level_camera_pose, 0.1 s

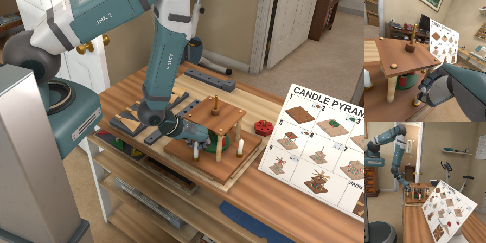R 40 743 798, 6 94 33, 99 -3 -10, 6, tips 15 35 124, 24 55 125, 7 57 125. Base. Camera 843, 0 63 78, 100 1 0
R510686449506594533599497490006t500500500i500500500m500500500 B500500500

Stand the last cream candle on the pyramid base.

R510686449506594533599497490000t500511497i499496498m500494497
